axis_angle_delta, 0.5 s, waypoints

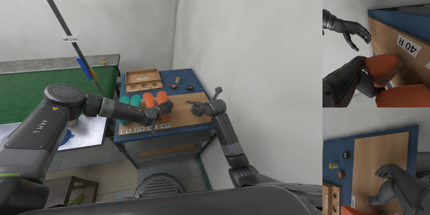R 523 -241 925, 71 58 -40, 9 -64 -76, 70, tips 15 4 124, 21 89 126, 4 90 126, -13 90 122, -28 91 108. L 533 -58 912, 84 8 -53, -6 100 5, 60, tips 15 -8 125, 21 -83 125, 5 -82 126, -12 -79 121, -28 -82 110. Base. Head -5 50. Camera 71 -8 1456, 64 -5 -77, -8 -100 0

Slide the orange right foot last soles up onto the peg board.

right position: 0.0 0.0 0.0; gripper: 7.1; thumb: 0.0 0.0 0.0; middle: 0.0 0.1 0.0; ring: 0.0 0.0 0.0; little: 0.1 0.0 0.0
left position: -0.1 0.0 1.0; gripper: 5.9; thumb: 0.0 -0.1 0.0; index: 0.0 -0.1 0.0; middle: 0.0 -0.1 0.0; ring: 0.0 -0.4 0.0; little: 0.0 -0.4 0.0
base: 0.0 0.0 0.0
